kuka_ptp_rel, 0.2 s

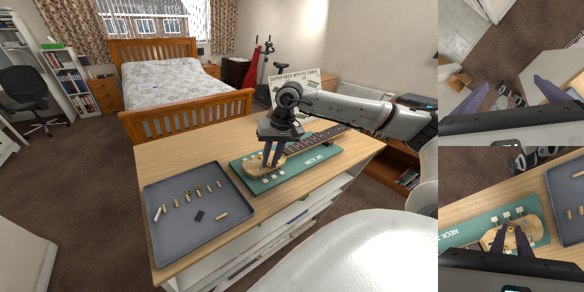R joints 73 83 -70 110 -91 94 -118, 384 -425 66, 0 0 -100, 56 83 0, 25. L joints 120 59 -103 100 -72 101 -92, 439 322 201, -1 0 -100, 74 -68 0, 128. Torso joints 371. Base. Camera 142 -46 472, 66 -42 -62, -54 -84 0

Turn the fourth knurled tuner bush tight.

R: PTP_REL {A1 -0.81, A2 -0.06, A3 0.88, A4 -0.05, A5 -0.02, A6 0.15, A7 -25.11}
